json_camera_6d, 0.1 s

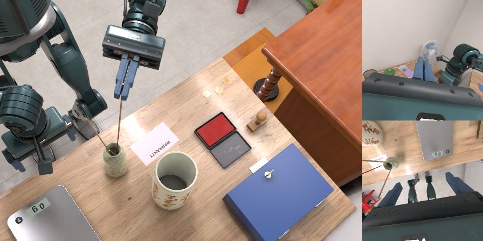R -288 64 868, -10 40 91, -79 53 -32, 110. L -108 -52 741, -19 91 -37, -97 -23 -7, 2. Camera 1120, 10 -40 -91
{"right": {"position": [-0.288, 0.064, 0.868], "rotation": [0.606, 0.750, -0.265, -0.789, 0.525, -0.318], "gripper": 0.110}, "left": {"position": [-0.108, -0.052, 0.741], "rotation": [0.154, -0.345, -0.926, -0.969, -0.234, -0.074], "gripper": 0.002}}

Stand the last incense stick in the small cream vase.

{"right": {"position": [-0.288, 0.064, 0.868], "rotation": [0.606, 0.750, -0.265, -0.789, 0.525, -0.319], "gripper": 0.110}, "left": {"position": [-0.116, -0.051, 0.751], "rotation": [0.154, -0.342, -0.927, -0.969, -0.236, -0.074], "gripper": 0.000}}
